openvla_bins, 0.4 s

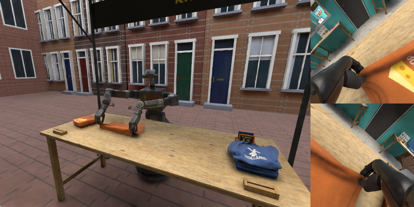R -517 191 1362, 1 97 23, -42 21 -88, 0, tips 16 44 123, 21 59 126, 4 57 125, -13 53 122, -28 54 109. L -186 229 1194, 1 97 23, 43 -21 88, 0, tips 17 -43 122, 22 -58 125, 4 -56 125, -13 -52 122, -27 -55 109. Base. Camera 545, 0 -98 -22

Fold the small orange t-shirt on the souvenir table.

119 148 112 127 128 129 0 128 128 128 128 128 128 128 128 128 128 128 128 128 128 128 119 148 114 127 128 129 0 128 128 128 128 128 128 128 128 128 128 128 128 128 128 128 128 128 128
